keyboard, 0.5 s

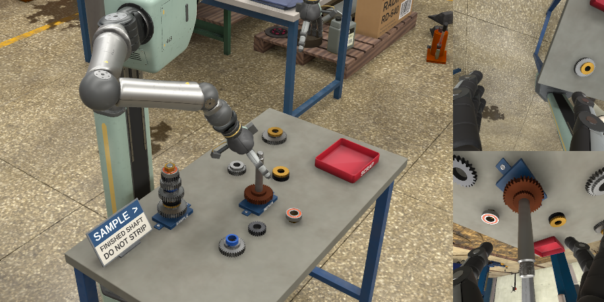R 96 1072 1536, 51 84 19, -33 -2 94, 108, tips 0 -64 145, 23 102 130, 0 62 147, -23 102 129. L 299 942 2131, 0 100 0, -43 0 -91, 126, tips 0 76 145, 23 -74 147, 0 -74 147, -23 -74 147. Base. Camera 2048, 0 56 83, 100 0 0

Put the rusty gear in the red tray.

R> d1 f96 s2
